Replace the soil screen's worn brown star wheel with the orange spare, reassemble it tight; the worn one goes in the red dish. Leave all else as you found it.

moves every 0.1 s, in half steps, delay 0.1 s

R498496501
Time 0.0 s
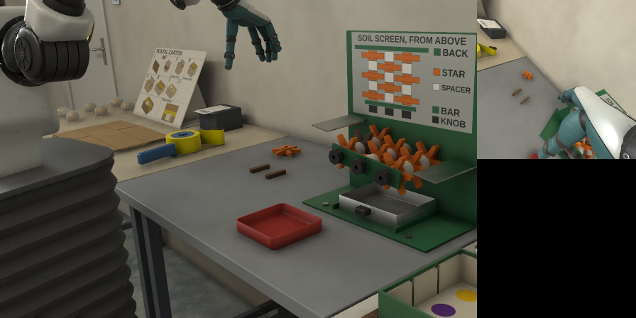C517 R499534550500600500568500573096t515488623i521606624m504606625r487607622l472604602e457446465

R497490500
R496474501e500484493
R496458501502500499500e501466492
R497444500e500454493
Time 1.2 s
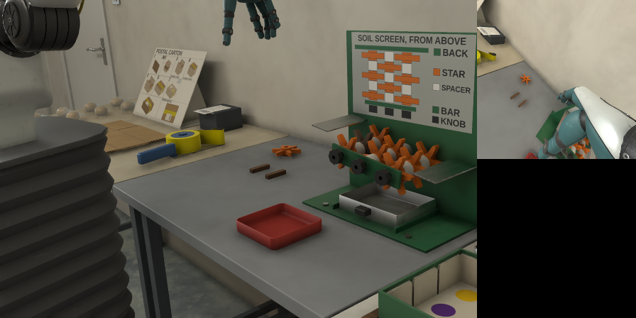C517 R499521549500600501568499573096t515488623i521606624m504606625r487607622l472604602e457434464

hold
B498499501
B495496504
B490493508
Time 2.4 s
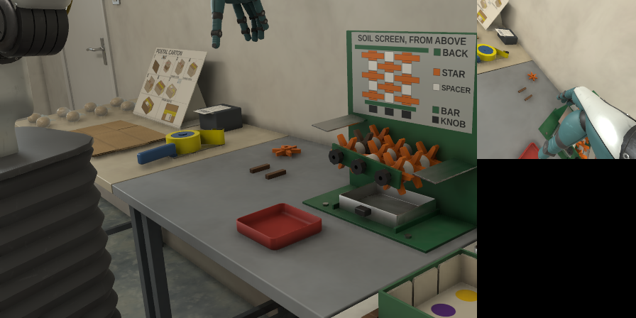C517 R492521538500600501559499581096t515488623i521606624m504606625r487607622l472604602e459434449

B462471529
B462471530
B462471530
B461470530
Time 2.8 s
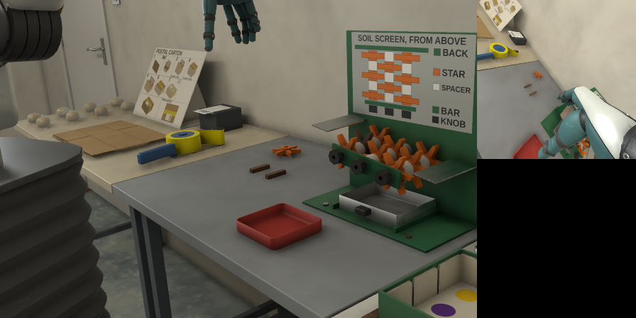C517 R488521526500600501552499585096t515488623i521606624m504606625r487607622l472604602e463434436

B462470530
B464472528
B465474527
B467475526
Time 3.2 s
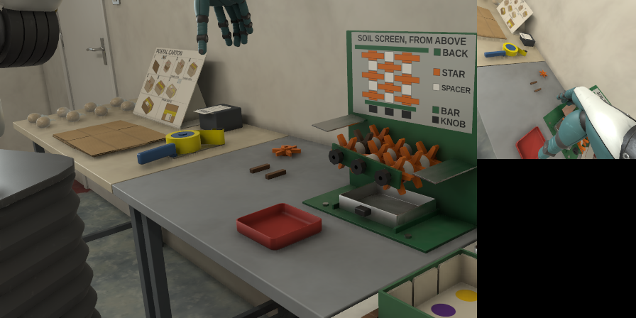C517 R485521515500600501544499590096t515488623i521606624m504606625r487607622l472604602e468433424

B470477524
B473479521
B476482518
B480485516
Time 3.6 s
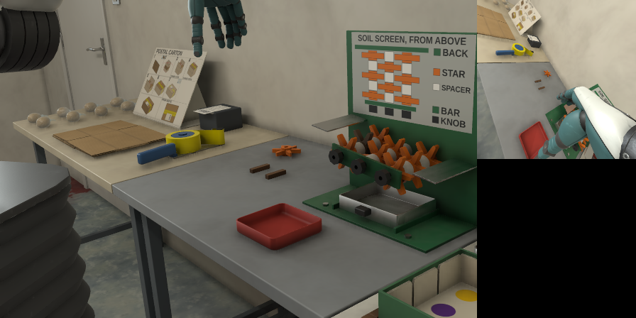C517 R483521507500600501538499593096t515488623i521606624m504606625r487607622l472604602e472433414

B483488513
B488491509
B493494506
hold
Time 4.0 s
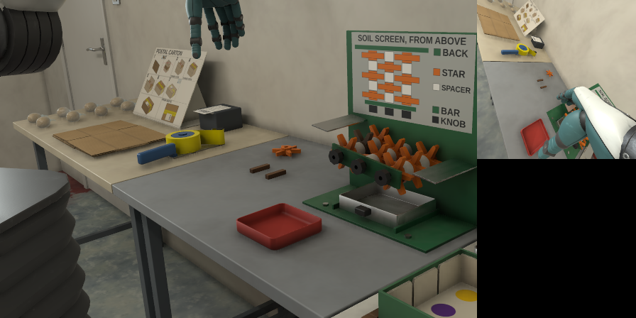C517 R482521502500600501534499594096t515488623i521606624m504606625r487607622l472604602e475433408

hold
hold
hold
hold
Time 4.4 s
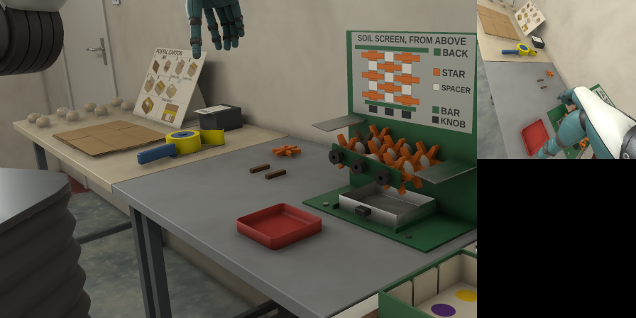C517 R482521503500600501534499594096t515488623i521606624m504606625r487607622l472604602e476433408

hold
hold
Ri501500500r500494501l500499500
Ri502500500m501500500r500467498l502482507
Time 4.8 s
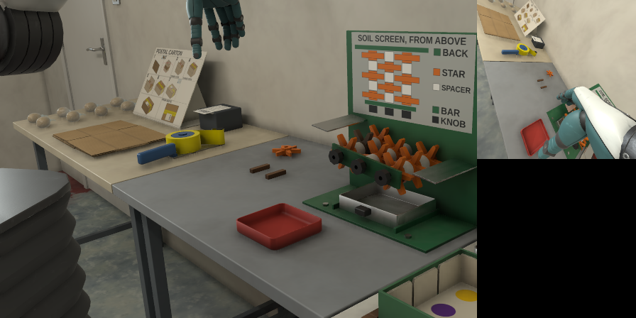C517 R482521503500600501534499594096t515488623i521606624m504606625r487606622l472604602e476433408

Rm502500500r502439474l505451500
Rm502500500r502447453l507439474
Ri501500500r504473453l505459452
Rr502494474l503486463
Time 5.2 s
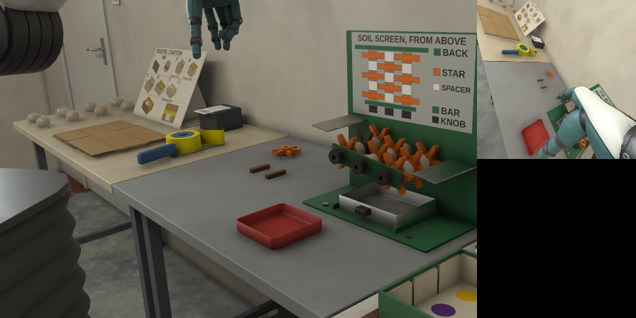C517 R482521503500600501534499594096t515488623i523606624m506606625r490542585l478542589e476433408

Rr500499492l500500483
Rr500500495l500501494
hold
Rr500500498
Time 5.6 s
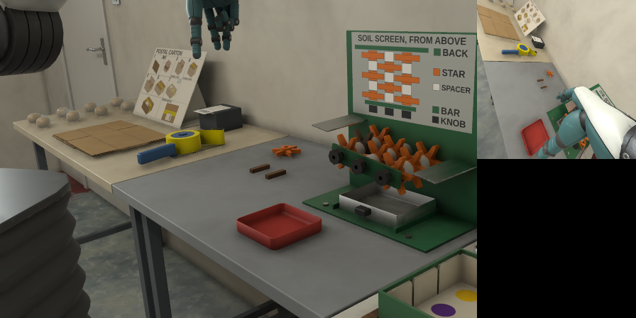C517 R482521503500600501534499594096t515488623i524605624m506606625r490540568l478539560e476433408

R500498500500496497500r500500499
R503498500499492496500
R506496501501490494500
R507496503503488493500
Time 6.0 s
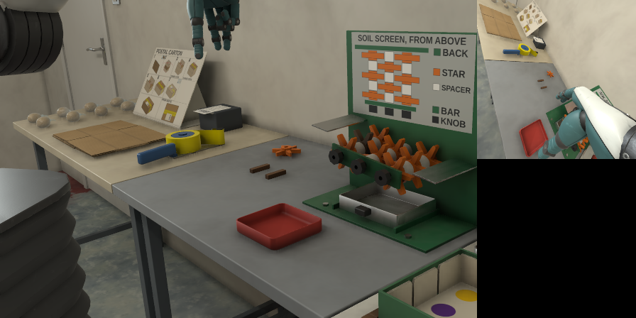C517 R483521503502600501531499595096t515488623i524605624m506606625r490540566l478539559e477434407

R510496503503486490500
R514496502502484489500
R517496503502480486500
R518496504504478485500
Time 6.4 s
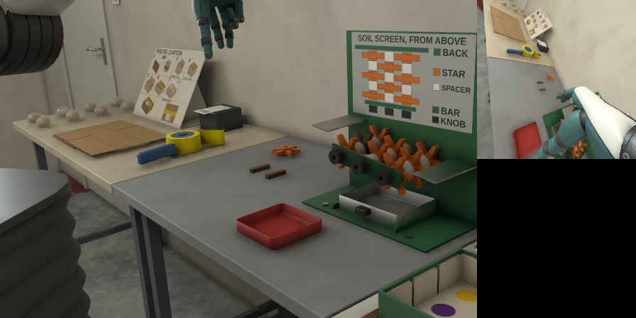C517 R486521503508600503521495598096t515488623i524605624m506606625r490540566l478539559e482438405

R521496505503476483500
R525498504503476480500
R527498503505474479500
R530500503505472476500
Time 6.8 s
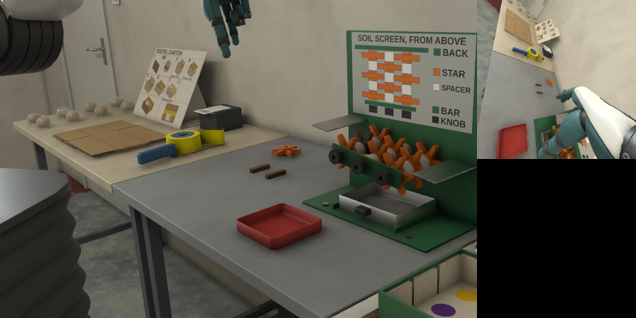C517 R491521504519598508504492600096t515488623i524605624m506606625r490540566l478539559e488444402

R535500504506472474500
R538502505506472471500
R538504505508472470500
R542504504508472467500
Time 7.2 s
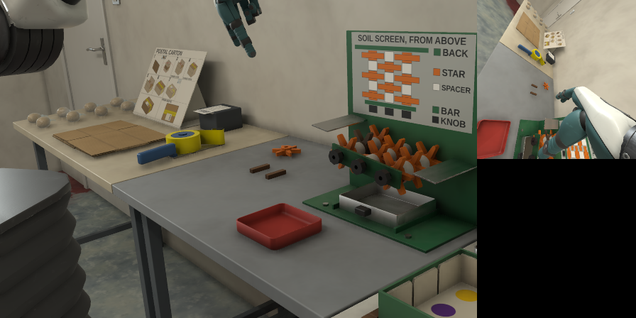C517 R500521505534592517482489598096t515488623i524605624m506606625r490540566l478539559e497456397

R545506504507474465500
R547510503506474464500
R547512503505476459500
R548514502504478458500
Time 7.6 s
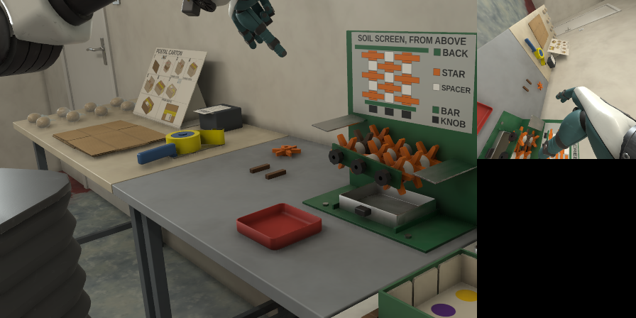C517 R510523506551581529462491592096t515488623i524605624m506606625r490540566l478539559e505472392

R548516502504480458500
R547520500503480456500
R546524499502482454500
R545528497499484454500
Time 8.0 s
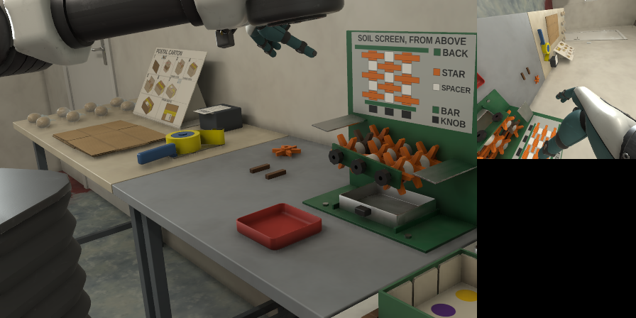C517 R521526507567562540448502586096t515488623i524605624m506606625r490540566l478539559e509493389

R542532497497486455500
R538534497494488455500e487608499
R535538497493490453500e480602502
R531540495490492455500e474600504
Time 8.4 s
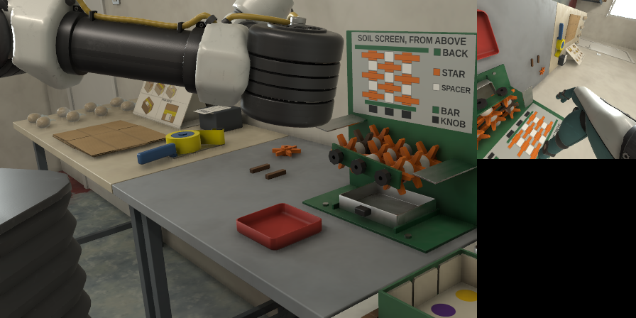C517 R530532506579540546444520580096t515488623i524605624m506606625r490540566l478539559e508517388

R525544494488494457500
R521546495487494458500
R514548495484494460500
R510550493479494461500
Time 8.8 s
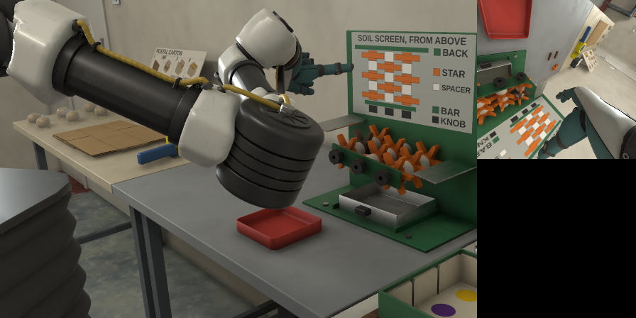C517 R536541505586519547449542575096t515488623i524605624m506606625r490540566l478539559e501538390

R504550495477496462500
R499552496477496465500
R493552497477496468500
R490550497474496467500
